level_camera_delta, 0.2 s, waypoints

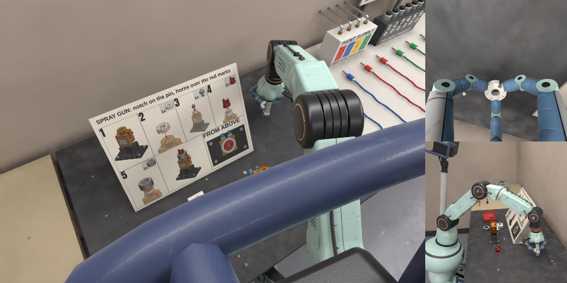R 207 739 675, -1 100 9, -92 3 -38, 28, tips 0 -23 131, 19 10 131, -19 11 131. Camera 772, 2 82 57, 100 -2 0

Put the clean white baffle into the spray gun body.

R512474458522498501485t500512494i484492489m516491489
